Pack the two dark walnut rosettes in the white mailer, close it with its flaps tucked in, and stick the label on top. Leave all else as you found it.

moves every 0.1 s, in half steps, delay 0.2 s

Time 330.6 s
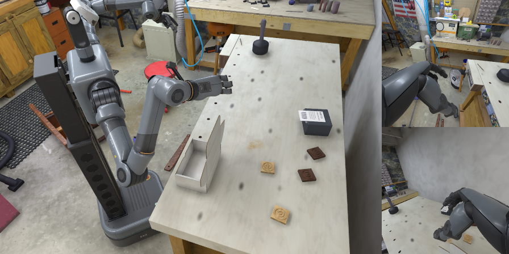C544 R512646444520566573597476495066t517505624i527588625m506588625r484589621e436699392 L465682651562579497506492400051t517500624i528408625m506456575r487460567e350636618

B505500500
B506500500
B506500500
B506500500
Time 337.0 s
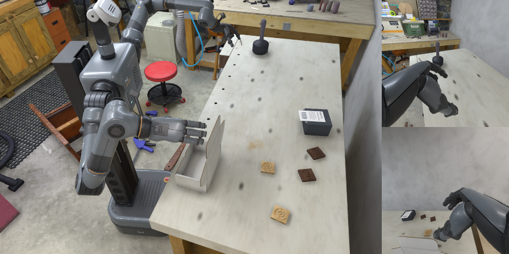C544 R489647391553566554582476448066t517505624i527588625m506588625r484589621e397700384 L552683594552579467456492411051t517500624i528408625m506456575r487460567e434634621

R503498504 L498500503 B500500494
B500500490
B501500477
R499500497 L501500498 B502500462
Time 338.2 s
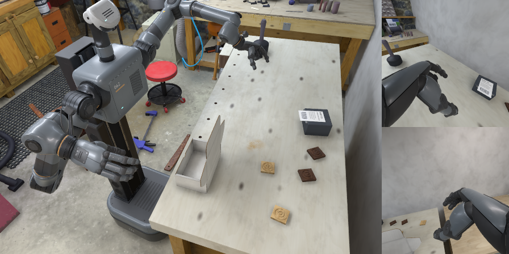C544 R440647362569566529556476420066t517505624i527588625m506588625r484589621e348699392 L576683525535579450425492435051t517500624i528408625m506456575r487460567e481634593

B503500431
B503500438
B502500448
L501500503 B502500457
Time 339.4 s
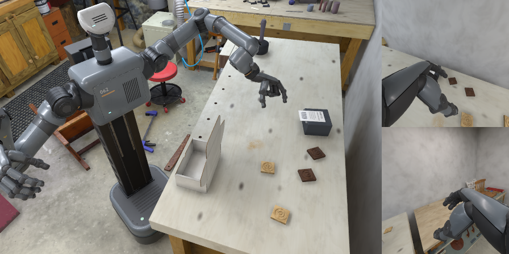C544 R391647353575566504525476406066t517505624i527588625m506588625r484589621e318699411 L574683461516579441407492464051t517500624i528408625m506456575r487460567e506636561

R500502500
R500508500e500508500 L500508500e500508500
R500522500e500522500 L500522500e500522500
R500536500e500536500 L500538500e500536500
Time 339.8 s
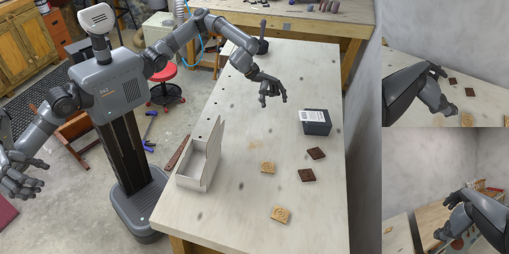C544 R391647353575566504525476406066t517505624i527588625m506588625r484589621e318700411 L574683461516579441407492464051t517500624i528408625m506456575r487460567e506636561

R500546500e501546503 L500548500e500540500
R500550500e500548504 L500548500e499538497
R500548500e501546503 L500546500e499540497
R500544500e500544500 L500542500e500540500
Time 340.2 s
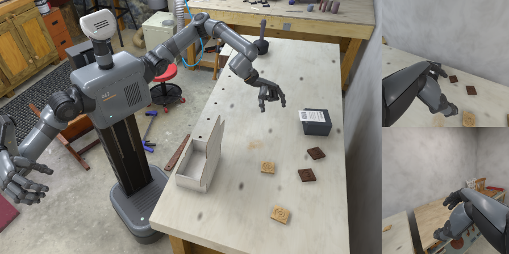C544 R391656353575566504525476406066t517505624i527588625m506588625r484589621e318710412 L574692461516579441407492464051t517500624i528408625m506456575r487460567e506644561

R500542500e500542500 L500542500e500544500
R500540500e500540500 L501540498e500542500
R500540500e500540500 L501544503e500540500
R500538500e501540498 L500536500e500540500
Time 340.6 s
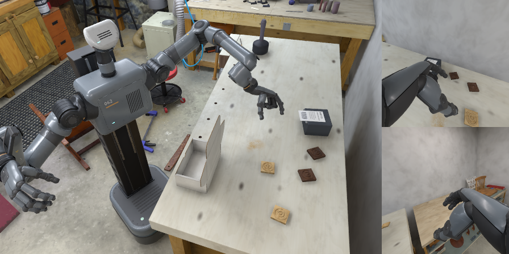C544 R391665353575566504525476406066t517505624i527588625m506588625r484589621e318717412 L574700461516579440407492464051t517500624i528408625m506456575r487460567e506651561

R500540500e500540500 L498536499e500542500
R500536500e499538497 L499538502e500542500
R500524500e499528493 L500524500e501542503
Re499512493 L500510500e502526501
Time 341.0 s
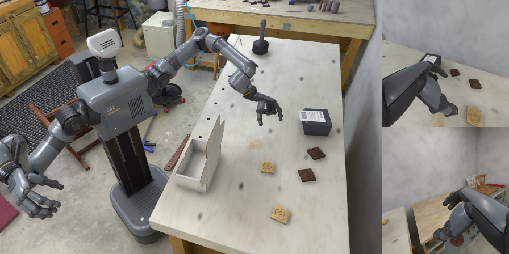C544 R391675353575566504525476406066t517505624i527588625m506588625r484589621e318728412 L574711461516579441407492464051t517500624i528408625m506456575r487460567e506663561

Le500506500
R499500502
hold
hold
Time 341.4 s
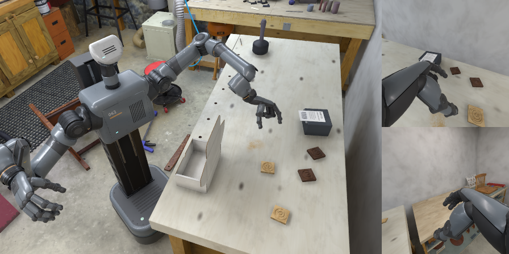C544 R391676353575566504525476406066t517505624i527588625m506588625r484589621e318729410 L574713461516579441407492464051t517500624i528408625m506456575r487460567e506666562

hold
hold
L500500500
hold
hold
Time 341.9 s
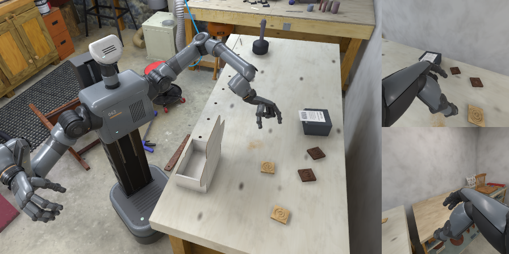C544 R391677353575566504525476406066t517505624i527588625m506588625r484589621e318729411 L574713461516579441407492464051t517500624i528408625m506456575r487460567e506666562

hold
L507498504
L522488510497498498500
L540478518494494494500
L560470528492492493500
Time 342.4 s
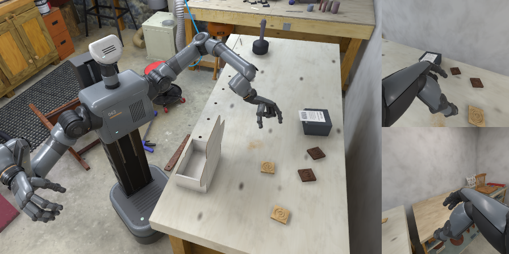C544 R391677353575566504525477406066t517505624i527588625m506588625r484589621e318729411 L576712462517578440407492464051t517500624i528408625m506456575r487460567e507667562

L575468537492490493500e506532510
L587470546490488492500e513546505
L594478550490488492500e519558499
L595494551491490495500e520558493
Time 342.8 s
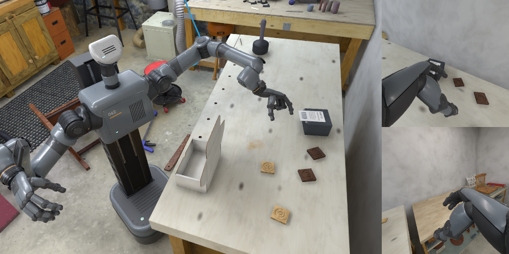C544 R391677353575566504525476406066t517505624i527588625m506588625r484589621e318729411 L592704469525573437410494458051t517500624i528408625m506456575r487460567e508675564

L593508542494490499500e526558478
L586524527496492500500e530562466
L575540505499496502500e534560455
L564550487502500505500
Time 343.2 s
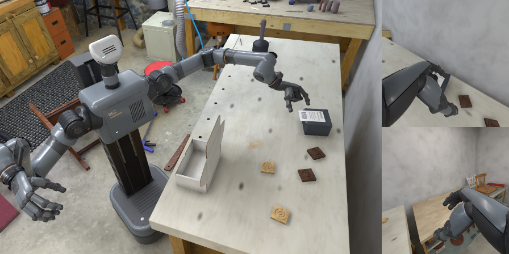C544 R391676353575566504525476406066t517505624i527588625m506588625r484589621e318729411 L612705478530570435413493452051t517500624i528408625m506456575r487460567e514688559

L551552469504504505500
L539550451507506504500
L526544441509508505500
L516536438510510503500
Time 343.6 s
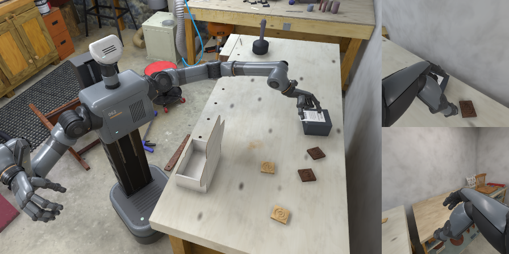C544 R391677353575566504525476406066t517505624i527588625m506588625r484589621e318729411 L623716474526572436412491454051t517500624i528408625m506456575r487460567e519696549

L508528440509510500500
L503520449509508500500
L502512464506506501500
L500504479
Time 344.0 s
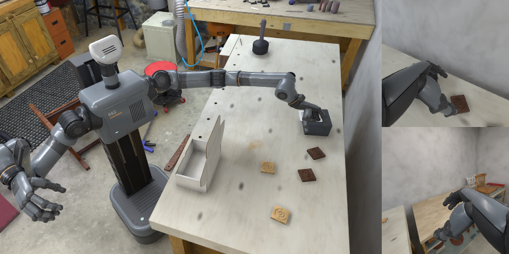C544 R391677353575566504525476406066t517505624i527588625m506588625r484589621e318729411 L626723460519577440409492460051t517500624i528408625m506456575r487460567e523700534

L500502491
L499500497500500500500
hold
hold
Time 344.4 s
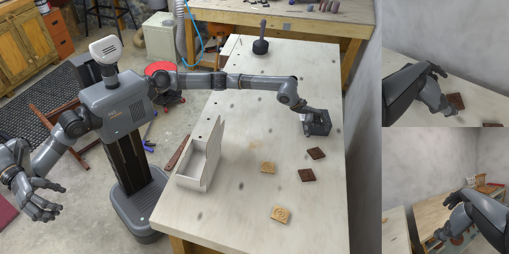C544 R391677353575566504525476406066t517505624i527588625m506588625r484589621e318729411 L626724456518579441408492462051t517500624i528408625m506456575r487460567e524700528

L503532490
L506566481
L508580477
L508576477501502498500
L507564479
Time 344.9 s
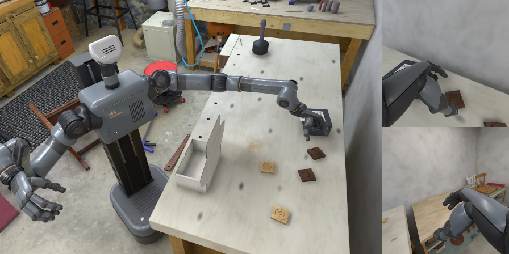C544 R391677353575566504525476406066t517505624i527588625m506588625r484589621e318729411 L627731455518579441408492462051t517500624i528408625m506456575r487460567e524702526

L505556482
L502544488
L502532492
L501516498
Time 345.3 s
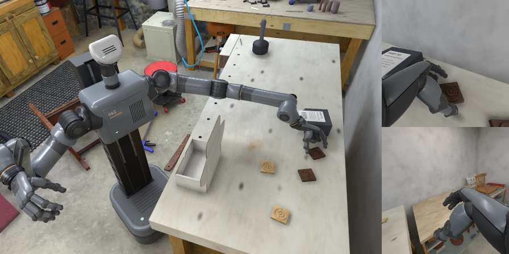C544 R391677353575566504525476406066t517505624i527588625m506588625r484589621e318729411 L628747450518579441408493463051t517500624i528408625m506456575r487460567e523707518

L500514500
Lt499495500i499507500
Lt499489500i499512500
Lt499488500i499513500
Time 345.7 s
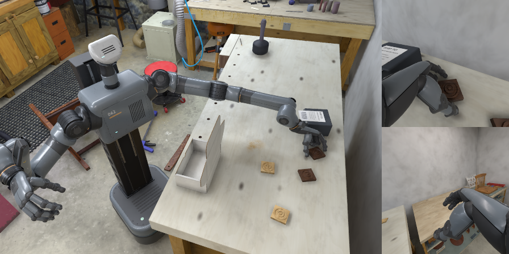C544 R391677354575566504525476406066t517505624i527588625m506588625r484589621e318729411 L629749449519578441408493463052t518500624i528408625m506456575r487460567e523707518

Lt499488500i499513500
Lt498488500i499506500
Li499505500
Lt498497500i500505500
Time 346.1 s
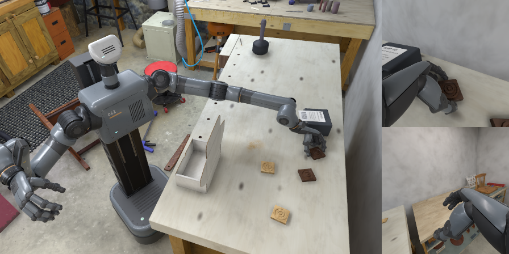C544 R391677353575566504525476406066t517505624i527588625m506588625r484589621e318729411 L629749449519578440408493463039t519492624i527418625m506456575r487460567e523707518

L502516501t498500500i500503500r500500499
Lt498496500i499507500m500500498r500500498
Lt498491499i499510499m500500497r500500497
Lt498490499r500500497
Lt499488499i499511499m500500497r500500497
Lm500500497r500500497
Li499511499m500500497r500500497
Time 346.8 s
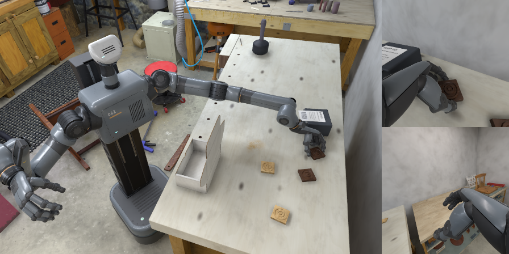C544 R391677353575566504525476406066t517505624i527588625m506588625r484589621e318729411 L629749449519578440408493462036t519491624i526421625m506456572r487460564e523707518

hold
Lm500500497r500500497
hold
hold
Lm500500497r500499498
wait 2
L500502500m500499498r500499499
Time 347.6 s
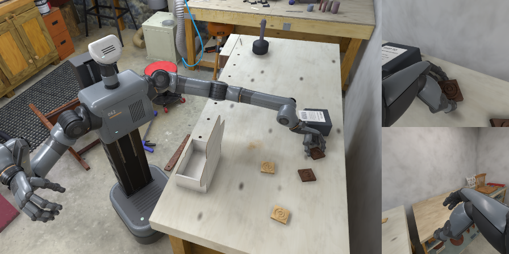C544 R391677353575566504525476406066t517505624i527588625m506588625r484589621e318729411 L629749449519578440408493462036t519491624i526421625m506456566r487459559e523707518

L496480500503500504500
L481454497502506505500
L456434489501516507500
L435428485500520509500t502488500r500499499
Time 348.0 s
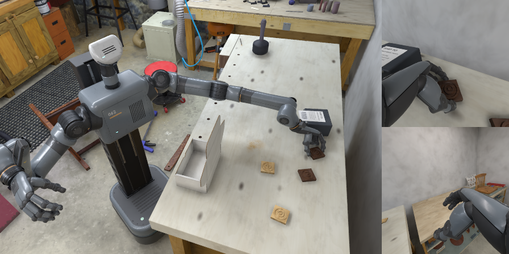C544 R391677353575566504525477406066t517505624i527588625m506588625r484589621e318729411 L628746448517579441408492463036t517490623i526421625m506455563r487458557e523706520

L425426483499522511500
L422430484498524512500
L422432484499524513500
L421430486499522511500
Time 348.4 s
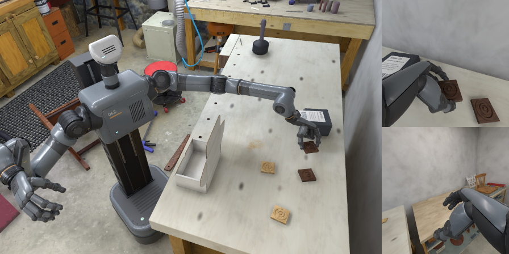C544 R391677353575566504525476406066t517505624i527588625m506588625r484589621e318729411 L615732446505579440404487475036t516490624i526421625m506455563r486457556e523703528

L418430487498520508500e495490529
L417432488498520508500t503489499i499512498
L416434490500520509500
L415434492498518508500
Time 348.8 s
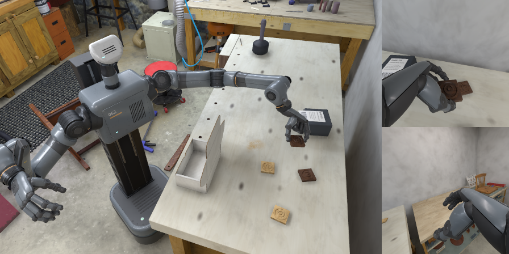C544 R391677353575566504525477406066t517505624i527588625m506588625r484589621e318729411 L595716442488579439403479492036t517490624i526421625m506455563r486457556e523699537

L414434491497516505500
L413436493497516505500
L411438492497516505500
L411440492497514505500
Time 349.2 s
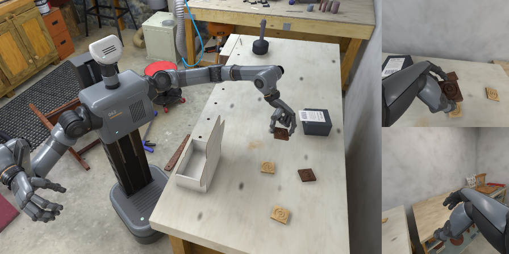C544 R391677353575566504525476406066t517505624i527588625m506588625r484589621e318729411 L576702441477577441403475504036t518490624i526422625m506455563r486457556e522695542

L410440493498514503500
L407442494496514503500
L406444496496512503500
L406450496497510501500e500490500
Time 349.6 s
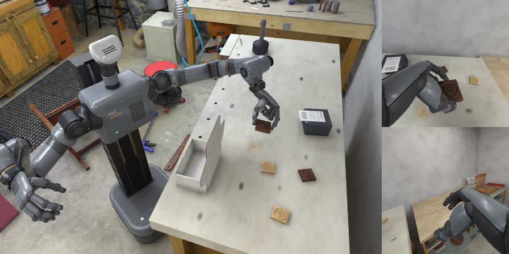C544 R391677353575566504525476406066t517505624i527588625m506588625r484589621e318729411 L556689439469575442405473515036t518490624i526422625m506455563r486457556e521691544

L404452495498510499500
L403458494498510499500
L400460495498510499500
L397468496497508496500
